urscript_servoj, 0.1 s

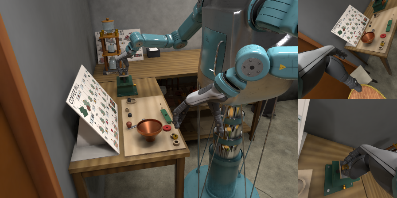R joints 21 46 -19 104 17 -83 61, 489 -409 153, 1 1 -100, 79 -62 1, 13, tips 9 31 123, 23 55 125, 5 62 126. L joints 117 111 -126 138 74 -49 0, 309 350 241, 0 0 -100, -86 50 0, 96, tips 15 12 123, 21 -106 124, 4 -106 125. Torso joints 390. Base. Camera 511 823 588, -12 -88 -46, -99 16 -5
servoj([0.3602, 0.7982, -0.3362, 1.8132, 0.2971, -1.4432, 1.0608]) # right
rq_move(221) # right
set_thumb([0.009, 0.031, 0.123]) # right
set_index([0.023, 0.055, 0.125]) # right
set_middle([0.005, 0.062, 0.126]) # right
servoj([2.0377, 1.9371, -2.1940, 2.4110, 1.2886, -0.8635, -0.0009]) # left
rq_move(0) # left
set_thumb([0.015, 0.012, 0.123]) # left
set_index([0.021, -0.106, 0.124]) # left
set_middle([0.004, -0.106, 0.125]) # left
set_torso([0.390])
set_base([0.000, 0.000, 0.0000])

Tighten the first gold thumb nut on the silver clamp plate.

servoj([0.4248, 0.6951, -0.3485, 1.7654, 0.1569, -1.6475, 1.2392]) # right
rq_move(255) # right
set_thumb([0.023, 0.061, 0.111]) # right
set_index([0.020, 0.042, 0.119]) # right
set_middle([0.005, 0.043, 0.116]) # right
servoj([2.0371, 1.9404, -2.1929, 2.4144, 1.2874, -0.8646, -0.0008]) # left
